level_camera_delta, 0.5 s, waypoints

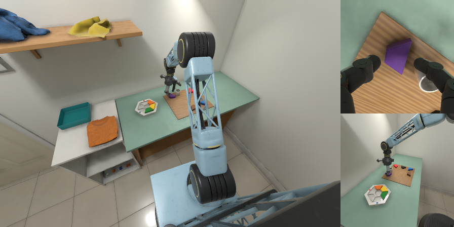R 5 673 856, 2 100 3, 55 -4 83, 54, tips 0 -39 176, 30 124 157, 0 38 178, -30 124 157. Camera 741, 0 75 66, 100 0 0

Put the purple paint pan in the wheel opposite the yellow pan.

R499522499500501501501t500500500i500500500m500500500r500500500
